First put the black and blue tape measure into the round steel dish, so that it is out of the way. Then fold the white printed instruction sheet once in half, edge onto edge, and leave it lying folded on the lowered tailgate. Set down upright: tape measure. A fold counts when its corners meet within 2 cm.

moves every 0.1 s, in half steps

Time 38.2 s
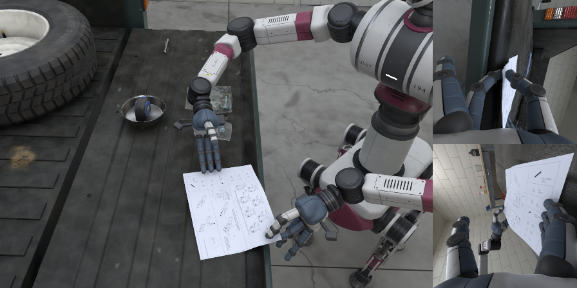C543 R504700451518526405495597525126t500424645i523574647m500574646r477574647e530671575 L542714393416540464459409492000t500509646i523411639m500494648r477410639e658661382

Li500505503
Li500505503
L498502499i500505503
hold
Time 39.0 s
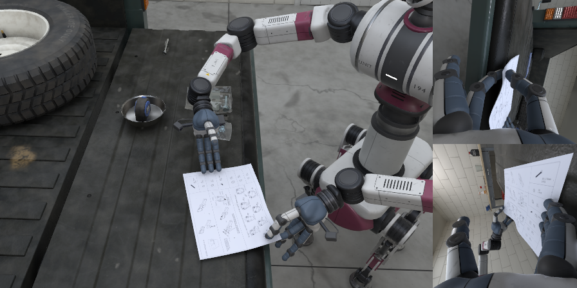C543 R504700451518526405495597525126t500424645i523574647m500574646r477574647e530671575 L542714393416540464459409492000t500509646i523418644m500494648r477412641e658661382

L499492504488504503500
L500488506479504506500
L500482508473506508500
L499478511469508509500
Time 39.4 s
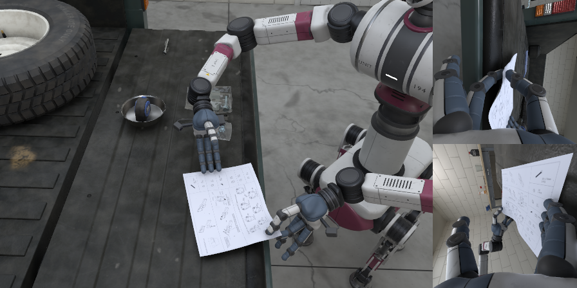C543 R504700451518526405495597525126t500424645i523574647m500574646r477574647e530671575 L542711394413532462463407506000t500509646i523418644m500494648r477412641e658662383

L498476509465510510500
L498478509466510512500
Rm500508497 L499478511466508512500
L499480511465508510500
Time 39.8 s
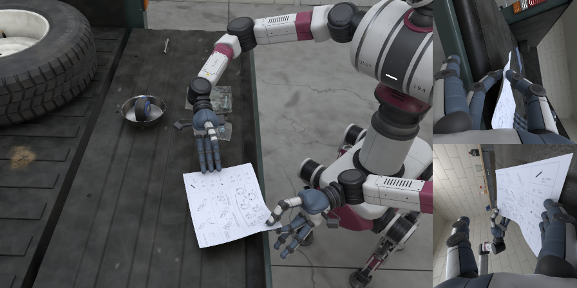C543 R504700450518526405495597525126t500424645i523574647m500574646r477574647e530671575 L542706396409515462471410532000t500509646i523418644m500494648r477412641e658663383

L498480513465510510500
L498476513465508508500
L498476515466508505500
Rm500508496 L495472518465506500500
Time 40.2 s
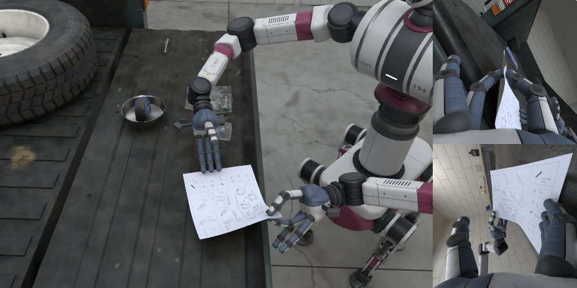C543 R504700451518526405495597525126t500424645i523574647m500574647r477574647e530671575 L542701399406503465478418553000t500509646i523418644m500494648r477412641e657663383

L495470520463504496500
L495468524465504493500
L493474527465504493500
L494476529465504493500
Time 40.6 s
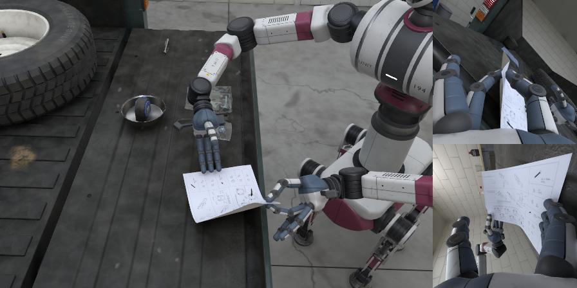C543 R504700451518526405495597525126t500424645i523574647m500574647r477574647e530671575 L541694404405496469478438575000t500509646i523418644m500494649r477412641e653657384

Rr500509495 L492476531465506493500
L492476531465506493500
Rm500508496 L493480533464504491500
L493482535464504491500
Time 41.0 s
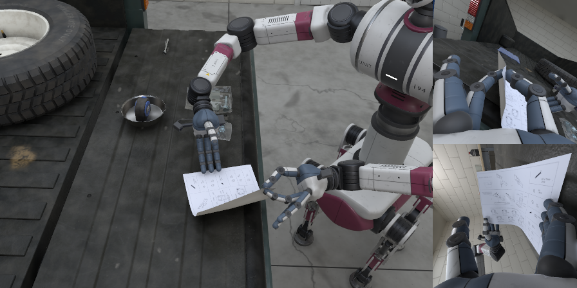C543 R504700451518526405495597525126t500424645i523574647m500574647r477574646e530671575 L539690410404493473478458588000t500509646i523418644m500494649r477412641e649650386

Rr500509496 L493484535465504493500
L493486535465504493500
Rr500509497 L493490535465504493500
L493490535463504494500
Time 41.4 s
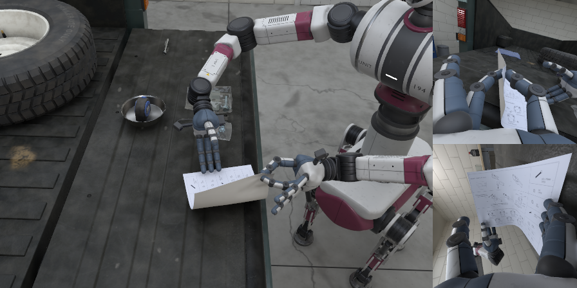C543 R504700450518526405495597525126t500424645i523574647m500574646r477574646e530671575 L538686418403492478480487597000t500509645i523418644m500494649r477412641e644644389

L494492537463506494500
L491494536464506491500
L491498536464504491500
L491500536465504493500
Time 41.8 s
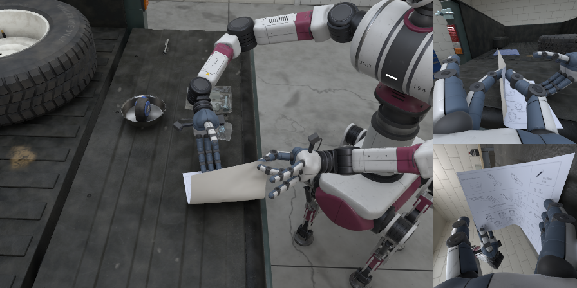C543 R504700451518526405495597525126t500424645i523574647m500574646r477574647e530671575 L536684425402492484483511598000t500509645i523418644m500494649r477412641e638639393

L493500535465504493500
Rr500509496 L493502535465504493500
L493504535465504493500
L493506533464504491500
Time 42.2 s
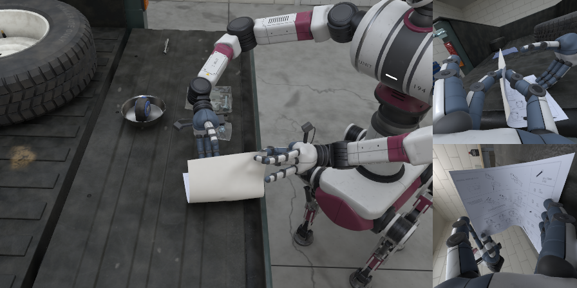C543 R504700451518526405495597525126t500424645i523574647m500574646r477574647e530671575 L535685434401493489487540591000t500509645i523418644m500494649r477412641e632634399

Rm500508497 L493508533464504491500
L494512531465504493500
Rm500507497 L494514529465504493500
L495516526464504491500
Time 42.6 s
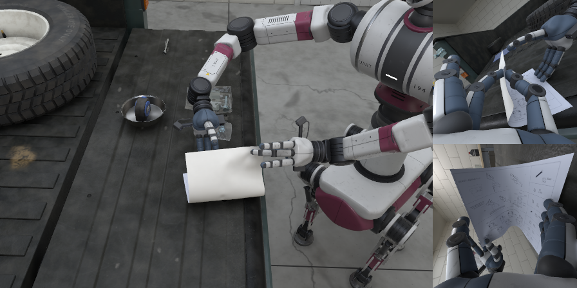C543 R504700451518526405495597525126t500424645i523574647m500574647r477574647e530671575 L534687441400496494492563577000t500508645i523418644m500494649r477412641e627630405

Rr500509495 L495520524464504491500
L495526520465504493500
L495528518465504493500
L497530518464504491500
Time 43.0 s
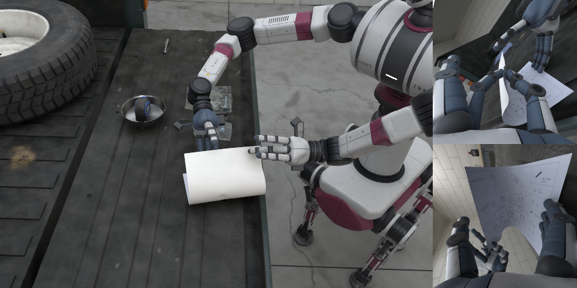C543 R504700451518526405495597526126t500424645i523574647m500574647r477574646e530671575 L533692445400499497498581558000t500508645i523418644m500493649r477412641e622628412

Rm500508497 L495528518464504491500m500523488
L495530518464506491500
L496530516466506489500
L496530516467504487500e489492526
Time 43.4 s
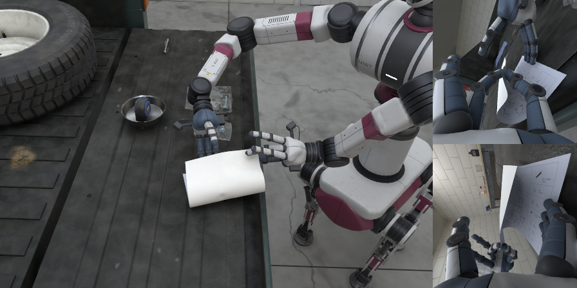C543 R504700451518526405495597525126t500424645i523574647m500574647r477574646e530671575 L532698449400506501505594535000t500508645i523418644m500493649r477412641e618626420

L496528516467504487500e493500512
Rr500508497 L496528516467506487500e497504503
L498526513469506486500e498502501
Rm500508496 L498520509478504488500e499500502
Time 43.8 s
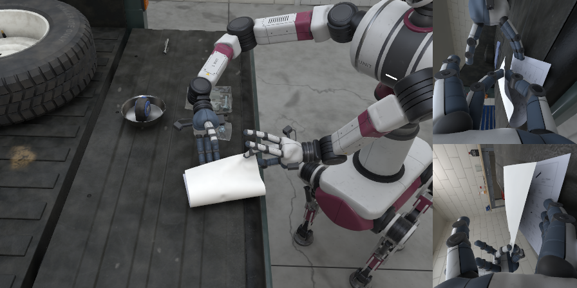C543 R504700451518526405495597526126t500424645i523574647m500574647r477574646e530671575 L531704452401515502516598511000t500508645i523418644m500493649r477412641e617627422

L498518509485502490500e500504500
L496522509493502490500e500512494
L497526511499500488500e500514494
L499528511502500487500e500512494
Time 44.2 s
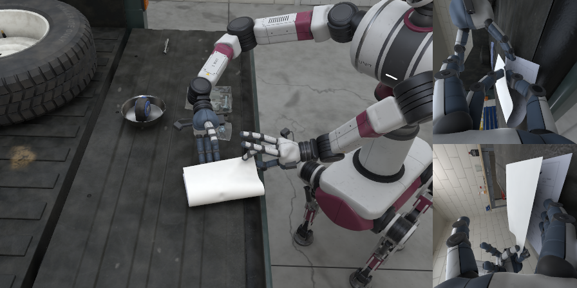C543 R504700451518526405495597526126t500424645i523574647m500574647r477574647e530671575 L531709454403523501523597504000t500508645i523418644m500493649r477412641e616629421

L500524508503500489500e500510494
L499516504502500493500e501506496
Le501502498
L501500502
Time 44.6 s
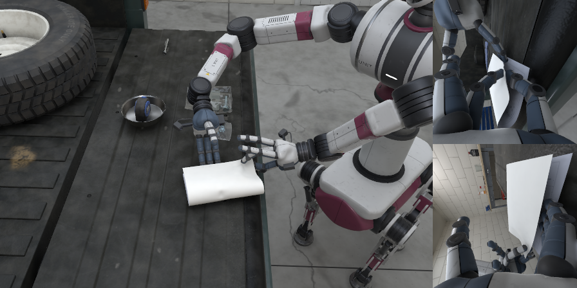C543 R504700451518526405495597526126t500424645i523574647m500574647r477574647e530671575 L530712455404528502528596505000t500508645i523418644m500493649r477412641e616630421

hold
hold
hold
Rt500502500
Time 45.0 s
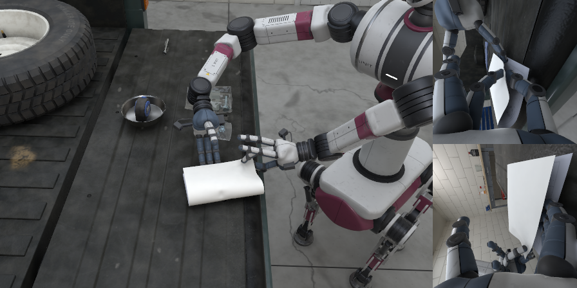C543 R504700451518526405495597526126t500424645i523574647m500574647r477574647e530671575 L530712456404528502528596505000t500508645i523418644m500493649r477412641e616630421

Rt500495497
Rt500509504
Rt500515506
Rt500515506
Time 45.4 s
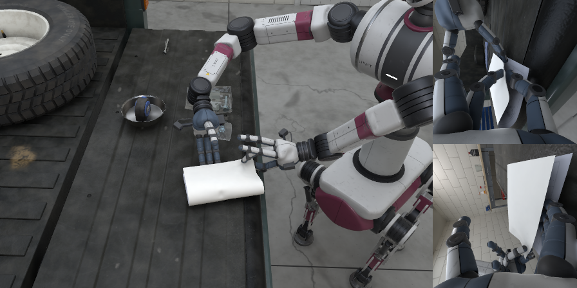C543 R504700451518526405495597526126t500429647i523574647m500574647r477574647e530671575 L530712456404528502528596505000t500508645i523418644m500493649r477412641e616630421

Rt500515505
Rt500516504
Rt500516504
Rt500515503
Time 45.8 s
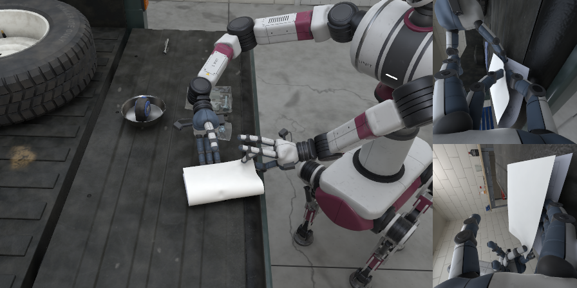C543 R504700451518526405495597526113t500443652i523574647m500574647r477574647e530671575 L530712456404528502528596505000t500508645i523418644m500493649r477412641e616630421

Rt500511502
hold
Rt500504500
hold
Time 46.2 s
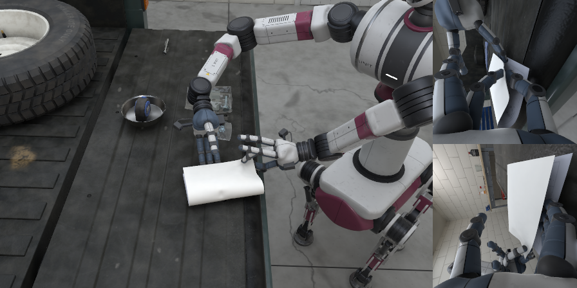C543 R504700451518526405495597526101t500456654i523574647m500574647r477574647e530671575 L530712456404528502528596505000t500508645i523418644m500493649r477412641e616630421

Rt500502500
R501510496504500501500t500503500
R502510493511500501500t500503500
R504510486518500503500
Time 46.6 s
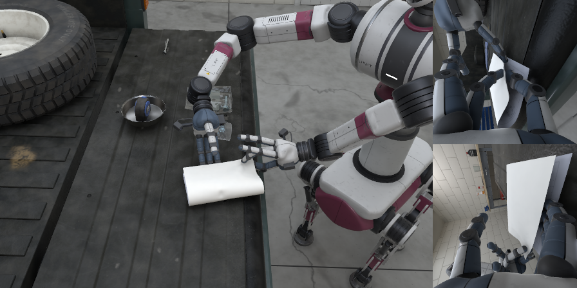C543 R504700450518529406494596529098t500458654i523574647m500574647r477574647e530670574 L530712456404528502528596505000t500508645i523418644m500493649r477412641e616630421

R505512482522500504500t500503500
R507512479527500507500
R506514477531500506500
R505516476533500505500t500502499
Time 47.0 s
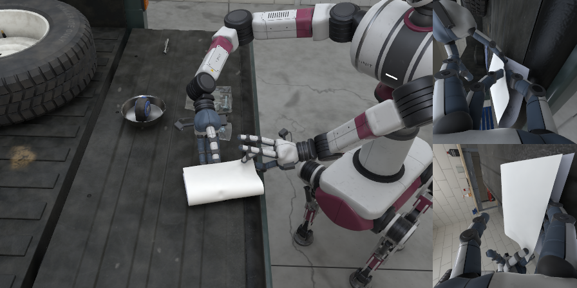C543 R505701446516547413491588546096t500461654i523574647m500574647r477574647e526661569 L530712456404528502528596505000t500508645i523418644m500493649r477412641e616630421

R506518477533500505500
R505518480529500506500t500502499
R504518484526500505500t500503499
R503518489520500503500t500504499r500508497
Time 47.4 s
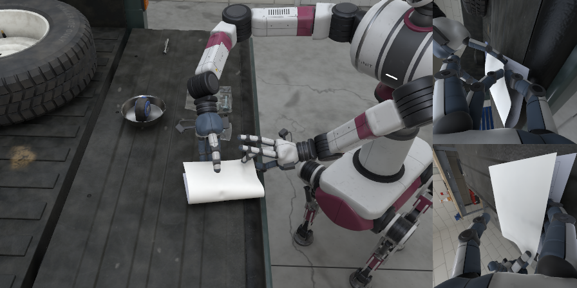C543 R505703442514565425488576563094t500463653i523574647m500575646r477574646e524653560 L530712456404528502528596506000t500508645i523418644m500493649r477412641e616630421

R502516491513500502500t500504499
R501514496507500502500t500505499
Rt500505499
hold
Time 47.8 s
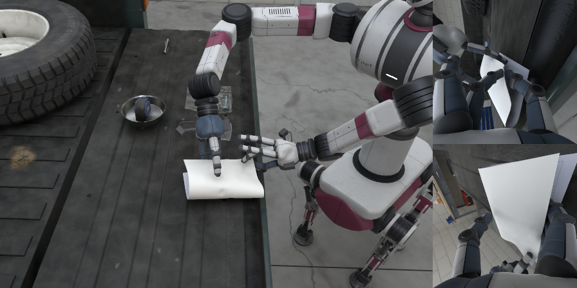C543 R506703441514570429487572568090t500468652i523574647m500576646r477575647e523651556 L531712456404528502528596506000t500508645i523418644m500493649r477412641e616630421

Rt500504499
Rt500504499
hold
Rt500504499
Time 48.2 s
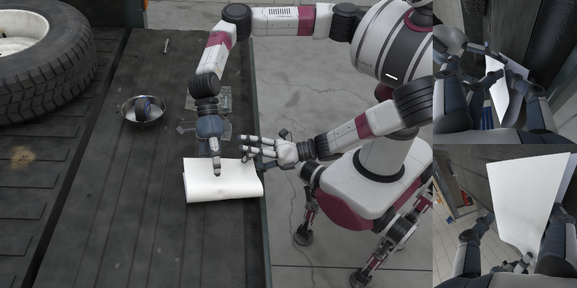C543 R506704441513570430487572568086t500472651i523574647m500576646r477575647e523651556 L531712456404528502528596506000t500508645i523418644m500493649r477412641e616630421

Rt500503499
Rt500503499
Rt500503499
Rt500503499
Rt500503498
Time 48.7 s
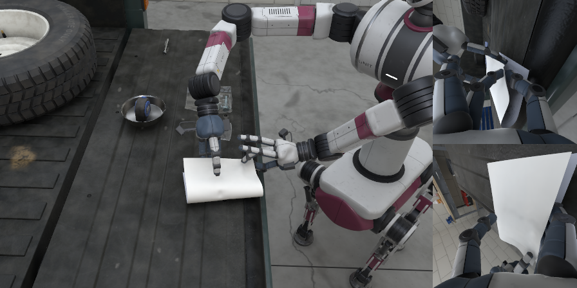C543 R506704441513570430487572568081t500477649i523574647m500576646r477575647e523651556 L531712456404528502528596506000t500508645i523418644m500493649r477412641e616630421

hold
Rt500503498
Rt500503498
Rt500504498
hold
Rt500504498
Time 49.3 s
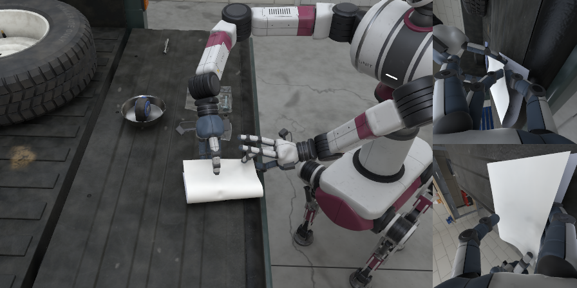C543 R506704441513570430487572568077t500481646i523574647m500576646r477575647e523651556 L531712456404528502528596505000t500508645i523418644m500493649r477412641e616630421

hold
Rt500503498
Rt500503498
Rt500503498
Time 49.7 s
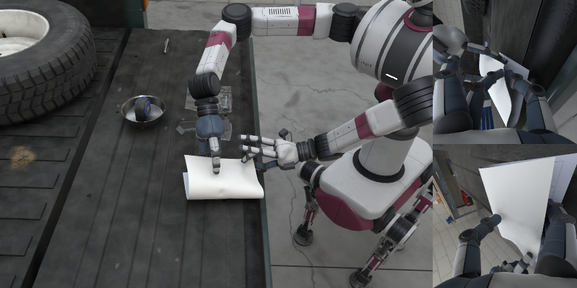C543 R506704441513570430487572568073t500485644i523574647m500576646r477575647e523651556 L530712456404528502528596505000t500508645i523418644m500493649r477412641e616630421

hold
hold
hold
hold
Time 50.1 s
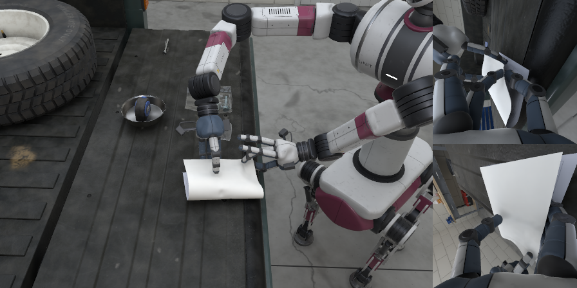C543 R506704441513570430487572568072t500487643i523574647m500576646r477575647e523651556 L531712456404528502528596505000t500508645i523418644m500493649r477412641e616630421

hold
hold
hold
hold
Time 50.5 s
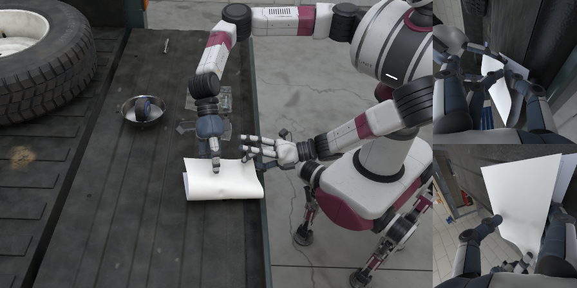C543 R506704441513570430487572568071t500487643i523574647m500576646r477575647e523651556 L531712456404528502528596506000t500508645i523418644m500493649r477412641e616630421

hold
hold
hold
hold
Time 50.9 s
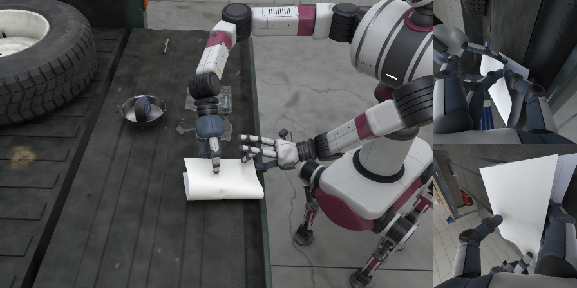C543 R506704441513570430487572568071t500487643i523574647m500576646r477575647e523651556 L531712456404528502528596505000t500508645i523418644m500493649r477412641e616630421

hold
hold
hold
hold
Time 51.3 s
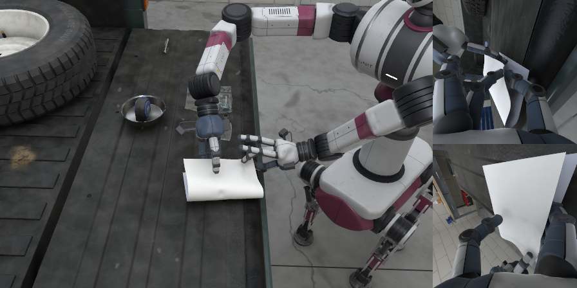C543 R506704441513570430487572568071t500487643i523574647m500576646r477575647e523651556 L531712456404528502528596505000t500508645i523418644m500493649r477412641e616630421

hold
hold
hold
R500514500504500501500
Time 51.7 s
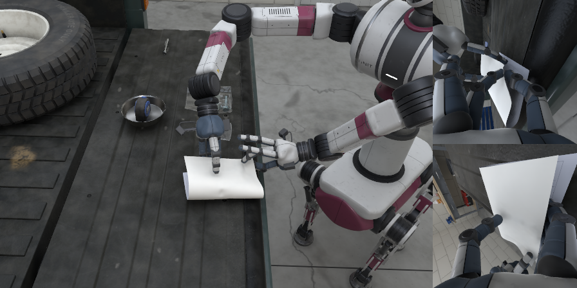C543 R506704441513570430487572568071t500487643i523574647m500576646r477575647e523651556 L531712456404528502528596505000t500508645i523418644m500493649r477412641e616630421

R501516496511500501500
R502518491518500503500
R503520489523500506500
R502522487523500506500
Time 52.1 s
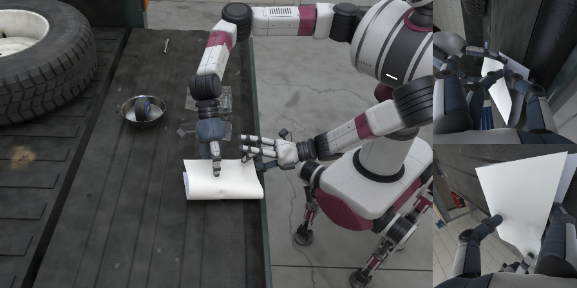C543 R506705439512578438485563576072t500487643i523574647m500577646r477576647e523648550 L530712456404528502528596505000t500508645i523418644m500493649r477412641e616630421

R501520487523502506500
R500518492518502505500
R500516494513500502500
hold
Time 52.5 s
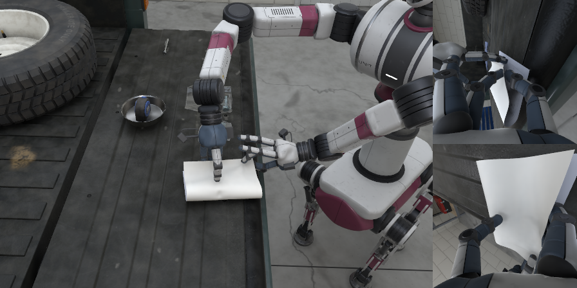C543 R506707437510586450484551585075t500487643i523574647m500580644r477578646e523645542 L530712456404528502528596506000t500508645i523418644m500493649r477412641e616630421

hold
hold
hold
hold
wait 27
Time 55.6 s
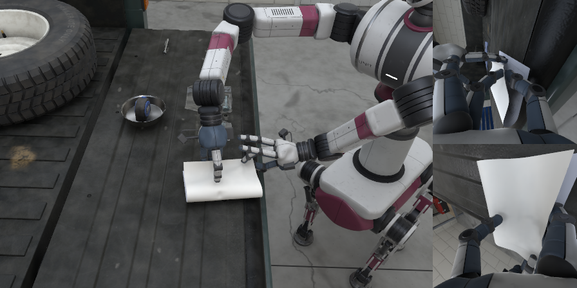C543 R506707437510587451484550585076t500487643i523574647m500580644r477578645e523644541 L530712456404528502528596506000t500508645i523418644m500493649r477412641e616630421

R500508500505500503500
R500508500509500504500
R498508501518502503500
R499508502524502505500
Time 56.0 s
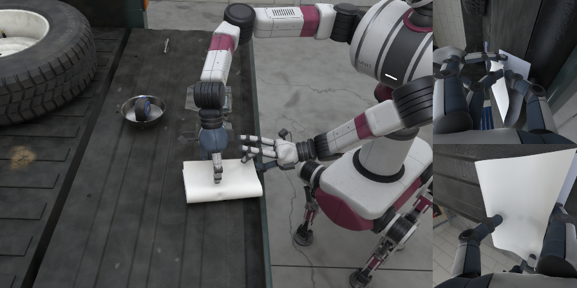C543 R506709438508591460483541590077t500487643i523574647m500581643r477582644e523643537 L530712456404528502528596505000t500508645i523418644m500493649r477412641e616630420

R501510502529500506500
R499512502531500508500
R497516503533500507500
R499518502535500507500
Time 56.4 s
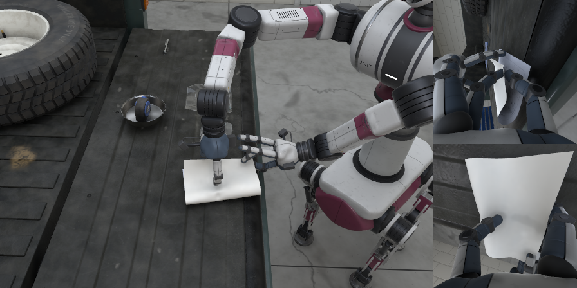C543 R506712439503598482482518597077t500487643i523574647m500582643r477582644e526640526 L530712456404528502528596505000t500508645i523418644m500493649r477412641e616630421

R501516502533500507500
R501514502529500506500
R499512502520500505500
R501510502514500504500
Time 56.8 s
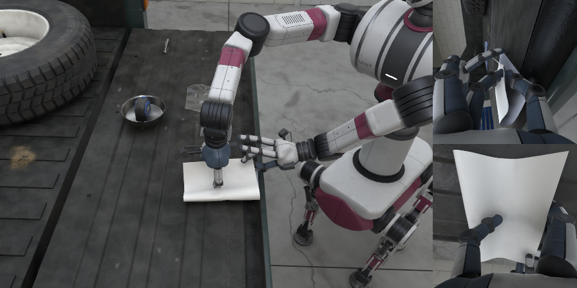C543 R506714440500600500481500598077t500487643i523574647m500582643r477582644e530640514 L530712456404528502528596505000t500508645i523418644m500493649r477412641e616630421

hold
hold
R500500500502500499500
hold
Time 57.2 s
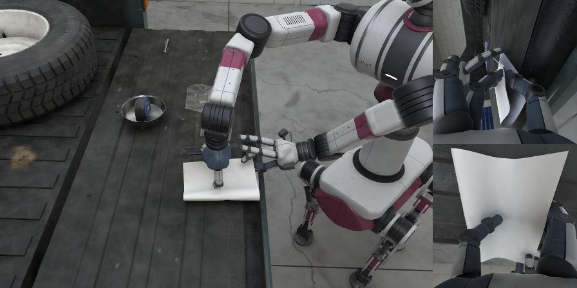C543 R506715440499600503481497598077t500487643i523574647m500582643r477582644e531640512 L530712456404528502528596505000t500508645i523418644m500493649r477412641e616630421

hold
R500502500
hold
hold
R500502500
hold
R500502500
R500502500
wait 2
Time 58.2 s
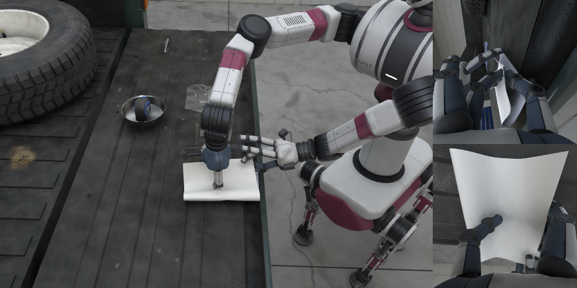C543 R506715440499600503481497598077t500487643i523574647m500582643r477582644e531640512 L530712456404528502528596506000t500508645i523418644m500493649r477412641e616630421

hold
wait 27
R500506500506500500500 L499500498
R499510498511500503500
R501514498514500504500 L499500496
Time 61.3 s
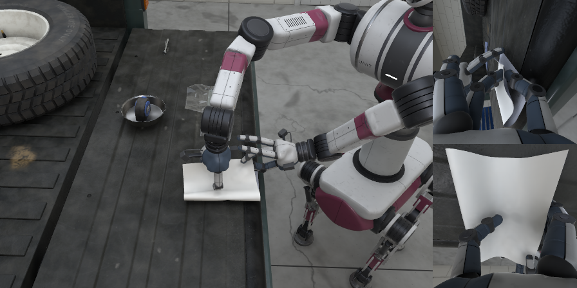C543 R506716440498600507481493598077t500487643i523574647m500582643r477582644e533641509 L530712455404528502528596506000t500508645i523418644m500493649r477412641e616630420

R501510498513500502500
R502508499509504502500 L503500497500504500500
R501508502504510501500 L506502492500510500500
R501508504502516499500t500499500 L510500485500516500500
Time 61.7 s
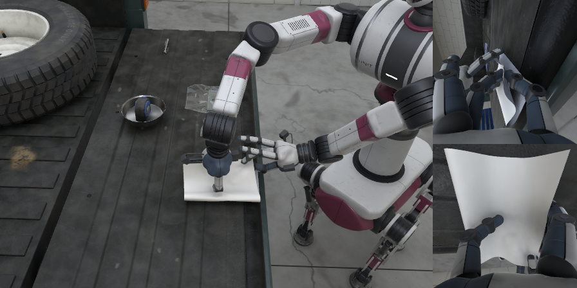C543 R506717439497599513485487598075t500489642i523574647m500582643r477582644e535642504 L531712455404528505528596505000t500508645i523418644m500493649r477412641e617630419

R503508503502520499500 L511500480500520500500
R502506501502522499500 L510500478500522500500
R502506501500520500500 L510500478500522500500
R501504502500518500500 L509498481500518500500
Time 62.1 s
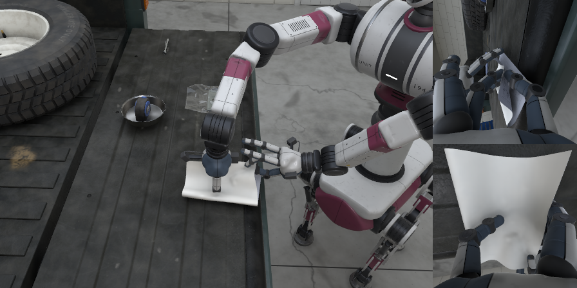C543 R506717439499599513499487599074t500490640i523574647m500582643r477582644e536643504 L533712451406528519529596500000t500508645i523418644m500493649r477412641e623630411

R501504502500514500500 L506500486499512498500
Rt500498502
L499500498500502500500
L500500500
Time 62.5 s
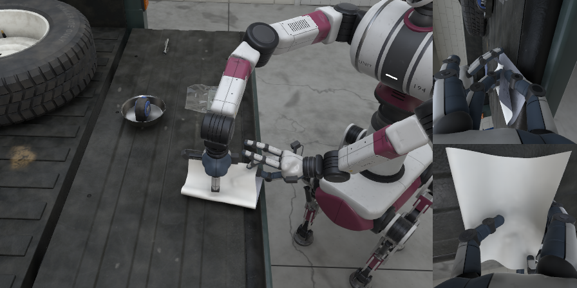C543 R507717439500599513505487599074t500490641i523574647m500582643r477582644e536643504 L534712449407529524529596498000t500508645i523418644m500493649r477412641e625630408

hold
hold
hold
hold
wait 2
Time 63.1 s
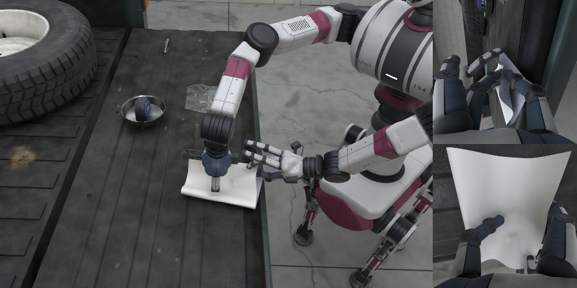C543 R507717439500599513505487599074t500490641i523574647m500582643r477582644e536643504 L534712449407529524529596498000t500508645i523418644m500493649r477412641e625630408

hold
hold
hold
hold
hold
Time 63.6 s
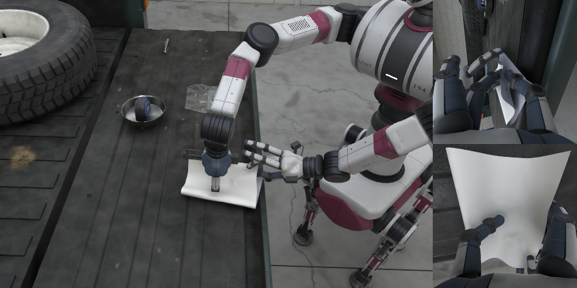C543 R507717439500599513505487599074t500490641i523574647m500582643r477582644e536643504 L534712449407529524529596498000t500508645i523418644m500493649r477412641e625630408

hold
hold
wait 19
L499498498t500490495i500498499m500520489r500498498
L499496498t500498498i500491494m500508494r500496497
